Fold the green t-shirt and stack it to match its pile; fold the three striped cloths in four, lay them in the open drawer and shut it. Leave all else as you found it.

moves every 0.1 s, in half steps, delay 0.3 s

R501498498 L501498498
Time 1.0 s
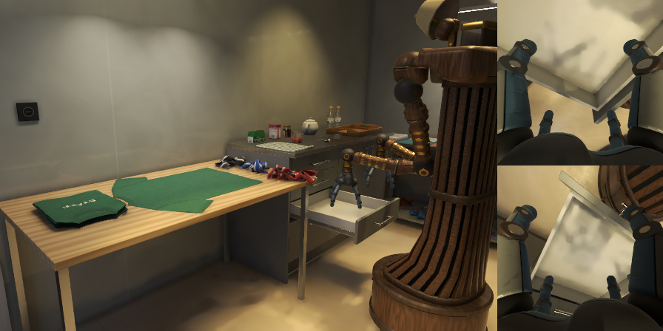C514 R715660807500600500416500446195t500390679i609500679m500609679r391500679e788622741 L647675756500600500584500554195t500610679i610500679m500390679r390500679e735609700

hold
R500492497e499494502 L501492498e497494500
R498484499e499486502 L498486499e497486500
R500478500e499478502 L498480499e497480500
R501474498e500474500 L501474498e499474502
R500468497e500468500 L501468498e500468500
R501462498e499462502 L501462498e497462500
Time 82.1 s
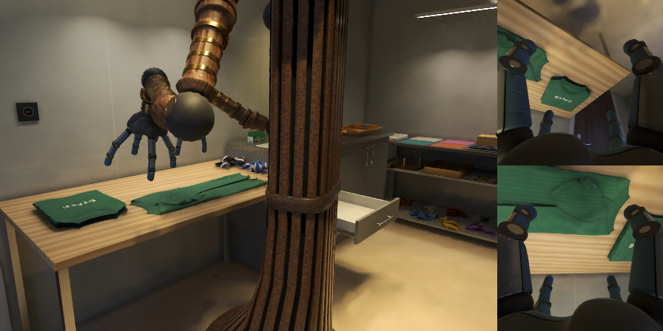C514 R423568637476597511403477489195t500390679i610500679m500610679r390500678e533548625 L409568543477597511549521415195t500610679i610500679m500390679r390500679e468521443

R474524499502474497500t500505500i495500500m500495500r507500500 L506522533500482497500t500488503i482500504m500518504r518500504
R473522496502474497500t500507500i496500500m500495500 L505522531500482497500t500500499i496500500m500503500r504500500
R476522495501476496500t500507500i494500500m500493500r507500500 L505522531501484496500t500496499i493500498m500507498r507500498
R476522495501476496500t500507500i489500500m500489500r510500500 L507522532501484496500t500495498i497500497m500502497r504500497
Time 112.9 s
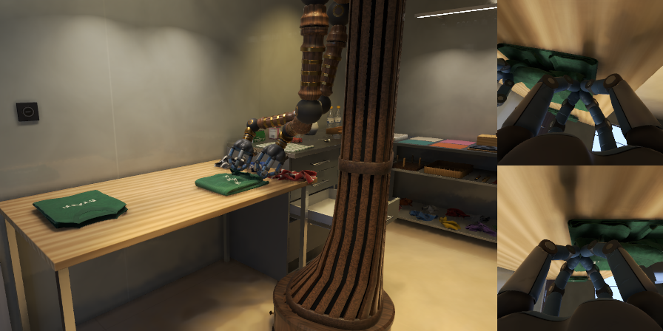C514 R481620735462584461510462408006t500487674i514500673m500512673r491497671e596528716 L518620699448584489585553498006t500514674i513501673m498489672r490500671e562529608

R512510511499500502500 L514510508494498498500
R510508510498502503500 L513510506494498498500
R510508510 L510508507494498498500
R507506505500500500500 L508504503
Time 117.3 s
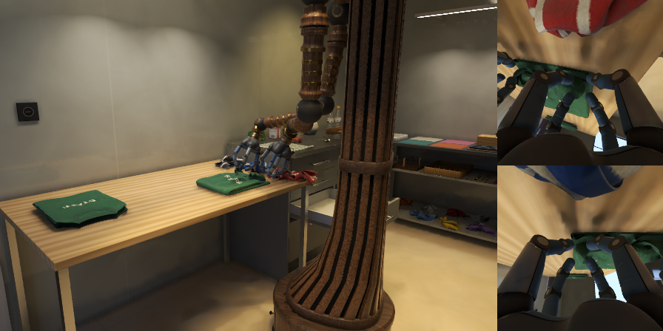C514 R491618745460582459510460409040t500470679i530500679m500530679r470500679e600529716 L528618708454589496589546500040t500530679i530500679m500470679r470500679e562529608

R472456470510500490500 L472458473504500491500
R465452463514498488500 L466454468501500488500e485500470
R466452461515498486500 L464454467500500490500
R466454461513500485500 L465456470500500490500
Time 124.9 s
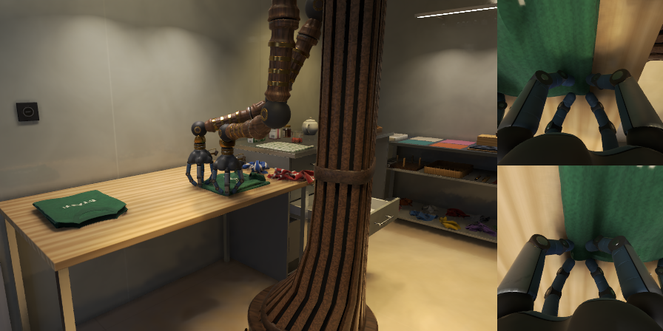C514 R438628692500600500501500400040t500470678i528500677m500530679r470500679e535520682 L475628657499600500600501502038t500529678i527500677m498472678r470500679e525529570

Ri498500501
Rt500505500i497500501m500494500r505500500 Lt500496500i498500501m501504500r505500500
Rt500503499i496500499m500494498r505500498 Lt500496500i497500501m501504500r505500500
Rt500515492i479500490m501477488r522500488 Lt500491496i488500495m501513494r514500494
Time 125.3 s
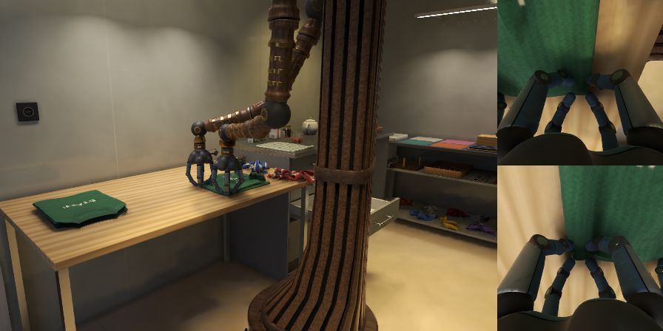C514 R438628692500600500501500400038t500471679i527500678m500529679r472500679e534520682 L475628657499600500600501502037t500528678i527500677m499472678r471500679e525529570

Rt500524486i466500479m501464477r534500478 Lt500480489i473500484m501529483r529500482
Rm501469480 Lt500475485i466500477m501536477r535500476
Rt500512493i480500487m502481488r517498489 Lt500486492i478500486m500524485r521500486
Rt500509495i484501490m502484490r514498491 Lt500492495i484500490m500517490r513499492
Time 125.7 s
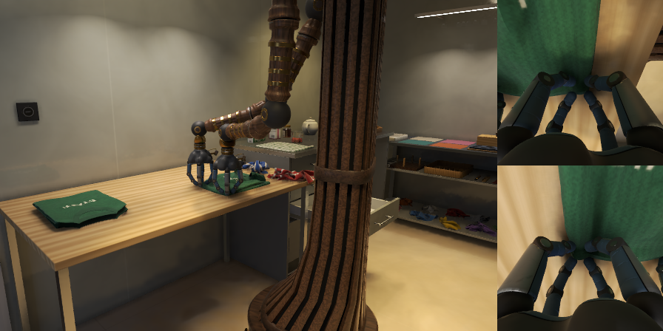C514 R438628692500600500501500400031t500475679i525500678m499525679r477500678e534520682 L475628657499600500600501502030t500525679i524500678m499475679r475500679e525529570

Rt500510494i483501489r515498490 Lt500492495i483500490r513498492
Rt500519487i471501478m502471478r527498479 Lt500483488i471500479m500529479r525498481
Rt500521486i468501476m502469476r529498477 Lt500481486i469500476m500532476r527498478
Rr530498477 Li468500476
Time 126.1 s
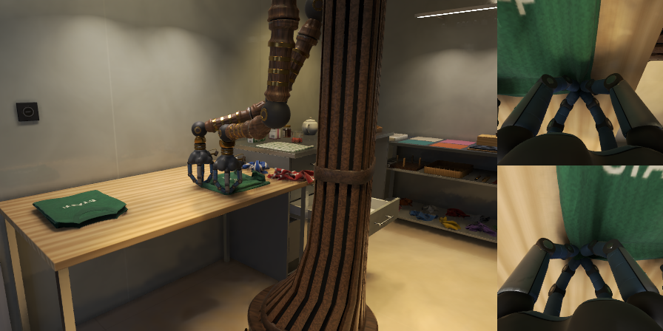C514 R438629692500600500501500400010t500484674i515499674m498513674r489502672e535520681 L475628657499600500600501501008t500514673i514500673m500486673r490502671e525529570

Rt500521486m502469476 Lt500480487r527498479
Ri468501476
Rm502468475r530498476
Ri468501475 Lt500480486i468501475m500533475r527498478
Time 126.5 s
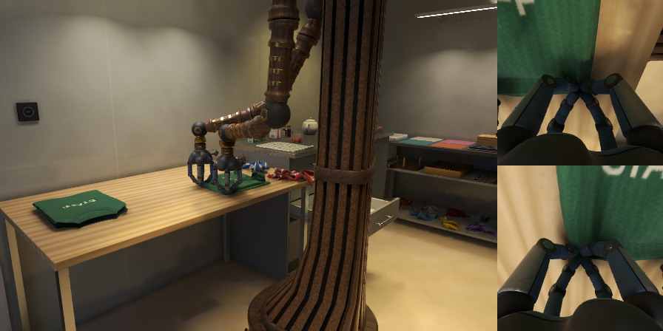C514 R439629692500600500501500400009t500485674i514499673m498513673r489502672e535520681 L475628657499600500600501501007t500514673i514500673m500486673r491502671e525529570

hold
hold
R500490500 L503494495
R498480499 L502482494
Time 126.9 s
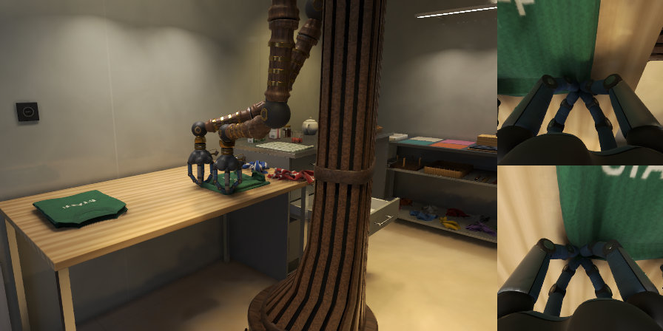C514 R439629692500600500501500400009t500485674i514499674m498513673r489502672e535520681 L475628657499600500600501501007t500513674i514499674m500486673r491502672e525529570

R498474499 L502476494
R498472499 L501474496
R498472499 L501474496
R498472499 L501474496
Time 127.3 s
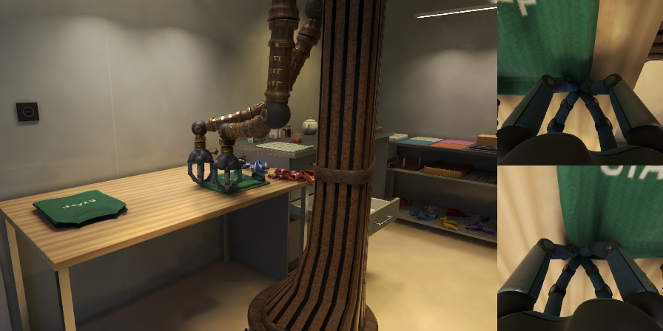C514 R438627692500600500501500400008t500485674i514499673m498513673r490503672e536520681 L475626657499600500600501501007t500513674i514499674m500486673r492502671e525530569

R498472499 L500474497
R496472499 L500476497
R496472499 L500476497
R498472499 L501474496
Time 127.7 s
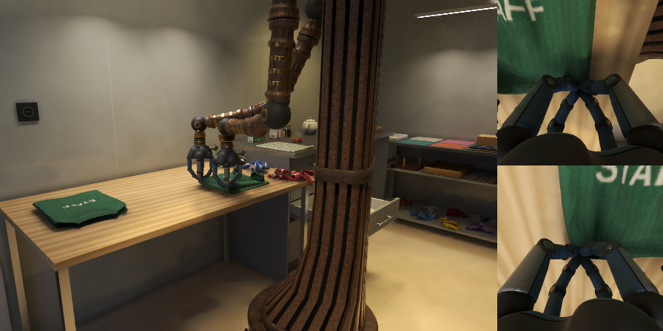C514 R438621691500600500501500400008t500485674i514499673m498513673r490503672e538521681 L474621656500600500600500501007t500513674i514499674m500486673r492502671e526530568

R498472499 L502474497
R498472499 L502474497
R498472499 L500476497
R500474500 L500476497
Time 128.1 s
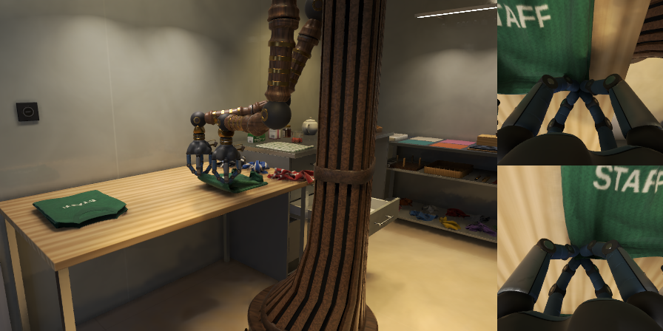C514 R438615691500600500501500400008t500485674i514499673m498513673r490503672e539522681 L474615656500600500600500501007t500513674i514499674m500486673r492502671e526530566

R500482500
L503496500
R499498502 L503498500
R499498502
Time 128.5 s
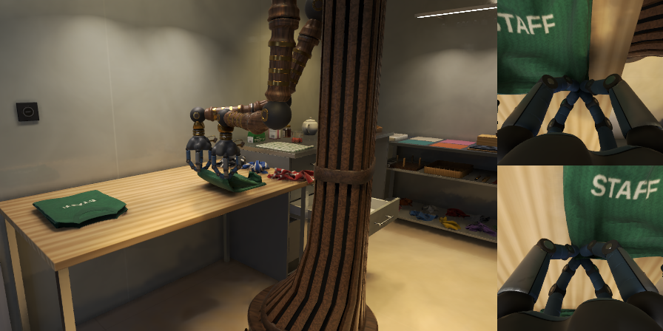C514 R437610691500600500502500400008t500485674i514499673m498513673r490503672e540522681 L473610656500600500600500501007t500513674i514499674m500486673r492502671e526530566

hold
hold
hold
hold
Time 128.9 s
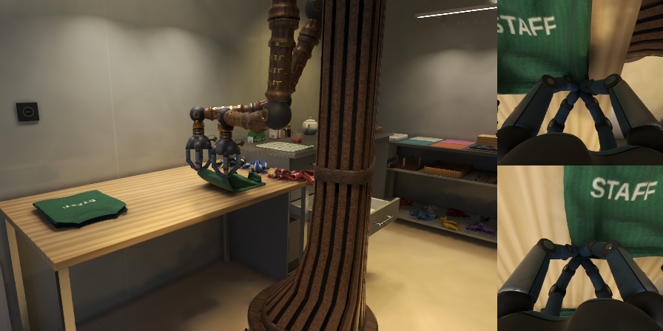C514 R437609691500600500501500400008t500485674i514499673m498513673r490503672e540522681 L473609656500600500600500501007t500513674i514499674m500486673r492502671e526530566

hold
hold
hold
hold
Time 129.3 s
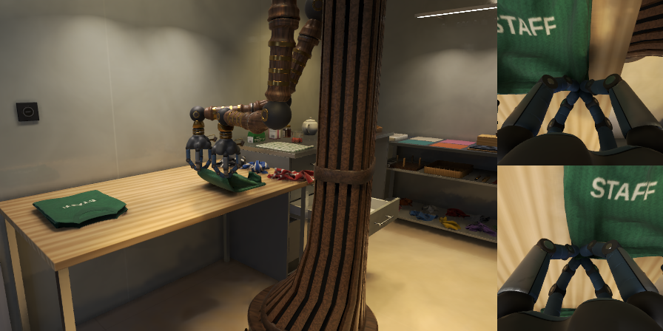C514 R437609691500600500501500400008t500485674i514499673m498513673r490503672e540522681 L473609656500600500600500501007t500513674i514499674m500486673r492502671e526530566

hold
hold
hold
hold
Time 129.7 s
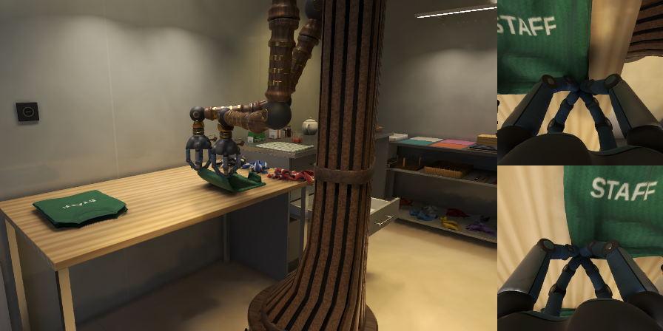C514 R437609691500600500501500400008t500485674i514499673m498513673r490503672e540522681 L473609656500600500600500501007t500513674i514499674m500486673r492502671e526530566

hold
hold
hold
hold
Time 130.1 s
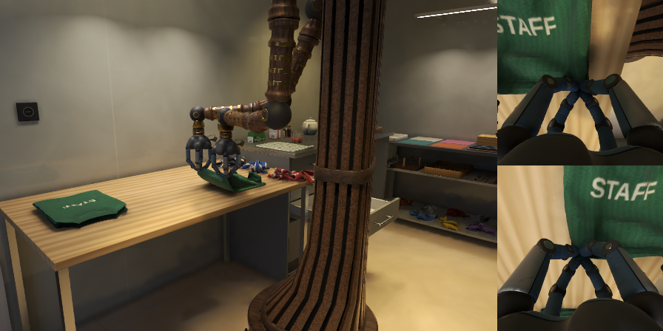C514 R437609691500600500501500400008t500485674i514499673m498513673r490503672e540522681 L473609656500600500600500501007t500513674i514499674m500486673r492502671e526530566

hold
hold
hold
hold
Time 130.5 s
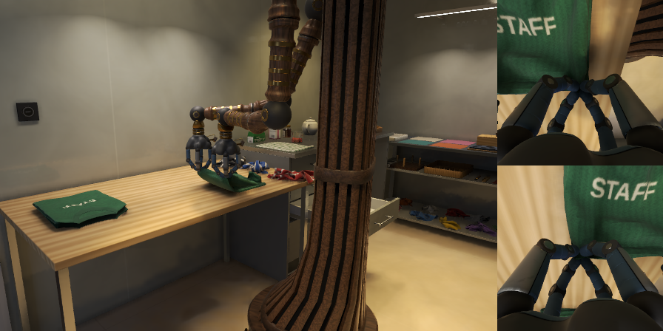C514 R437609691500600500501500400008t500485674i514499673m498513673r490503672e540522681 L473609656500600500600500501007t500513674i514499674m500486673r492502671e526530566

hold
hold
hold
hold
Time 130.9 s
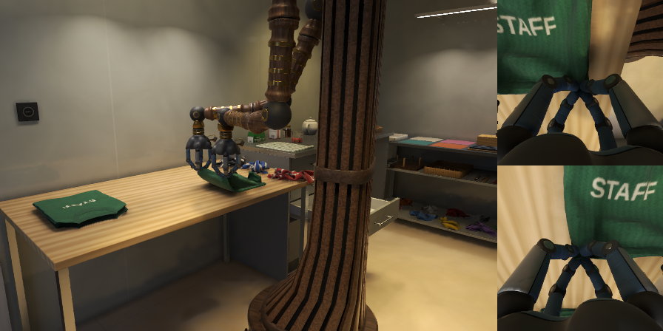C514 R437609691500600500501500400008t500485674i514499673m498513673r490503672e540522681 L473609656500600500600500501007t500513674i514499674m500486673r492502671e526530566

hold
hold
hold
hold
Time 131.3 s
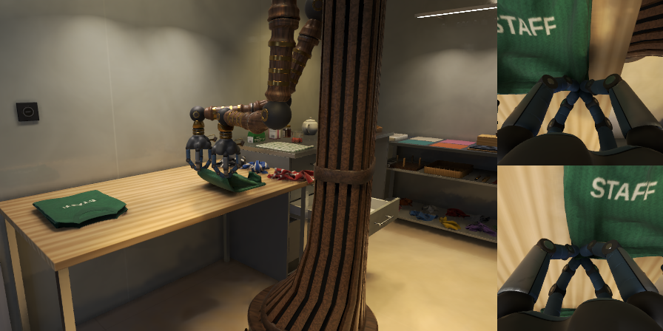C514 R437609691500600500501500400008t500485674i514499673m498513673r490503672e540522681 L473609656500600500600500501007t500513674i514499674m500486673r492502671e526530566

hold
hold
hold
R500478500 L502480497
